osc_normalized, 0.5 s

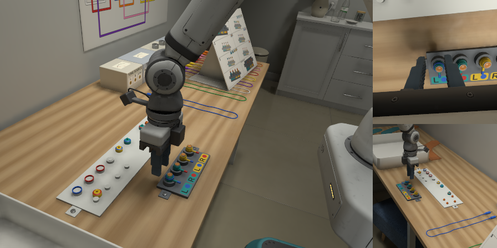R 532 146 56, 0 0 -100, -9 -100 0, 28. Base. Camera 375 597 464, 20 -83 -52, -95 -29 10

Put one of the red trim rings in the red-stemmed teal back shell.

[0.641, 0.091, 0.005, 0.000, 0.000, 0.000, 0.49, 0.000, 0.000, 0.000]
